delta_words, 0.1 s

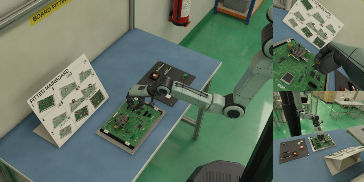R -2 1306 1152, -13 99 4, -87 -13 48, 7, tips 20 43 148, 31 67 150, 8 70 149, -14 52 68. Camera 1387, 0 72 70, 100 -1 0

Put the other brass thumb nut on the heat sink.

R left 23 down 4 near 19 tipnear 2 ccw 1 tipright 6 close 7t501512496i498493498m500495498r500500500
